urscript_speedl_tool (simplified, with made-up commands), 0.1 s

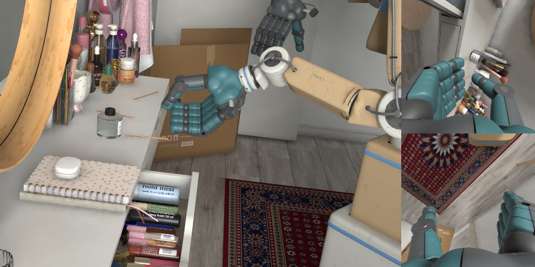R 337 511 2036, 0 100 0, -74 0 -67, 156, tips 0 -96 181, 43 93 184, 14 93 184, -14 93 184, -43 93 184. L -4 524 1377, -84 53 11, -54 -81 -24, 16, tips 0 22 180, 43 -19 183, 14 -19 183, -14 -19 183, -43 -19 183. Camera 605, 4 39 92, 99 -11 0

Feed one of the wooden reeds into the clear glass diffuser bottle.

right: speedl(in_tool([0.000, 0.000, 0.000, 0.00, 0.00, 0.00]), a=5)
right: rq_move(0)
right: set_thumb([0.000, 0.000, 0.000])
right: set_index([0.000, 0.000, 0.000])
right: set_middle([0.000, 0.000, 0.000])
right: set_ring([0.000, 0.000, 0.000])
right: set_little([0.000, 0.000, 0.000])
left: speedl(in_tool([0.008, -0.094, 0.022, -0.03, -0.05, 0.71]), a=5)
left: rq_move(229)
left: set_thumb([0.000, 0.000, 0.000])
left: set_index([0.000, 0.000, 0.000])
left: set_middle([0.000, 0.000, 0.000])
left: set_ring([0.000, 0.000, 0.000])
left: set_little([0.000, 0.000, 0.000])
